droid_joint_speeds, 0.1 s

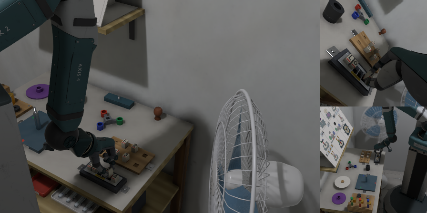R joints 85 59 136 -55 -21, 93 -376 51, -21 -11 -97, 37 -93 2, 7, tips 15 31 124, 16 61 126, 7 45 63. Torso joints 777. Camera -525 -35 785, 62 -52 -59, -62 -79 4

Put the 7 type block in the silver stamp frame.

[-0.01, 0.13, 0.02, -0.32, 0.17, 1.00, 0.000, 0.000, 0.000, 0.000, 0.000, 0.000, 0.000, 0.000, 0.000, 0.001]
